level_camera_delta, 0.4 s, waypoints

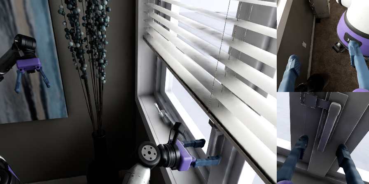R 216 466 491, 93 19 32, 33 0 -94, 60. L -423 400 781, 31 67 -67, -92 2 -40, 100. Camera 1575, 1 47 88, 100 -1 0

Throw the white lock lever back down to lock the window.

R429485476502500500500 L499499500
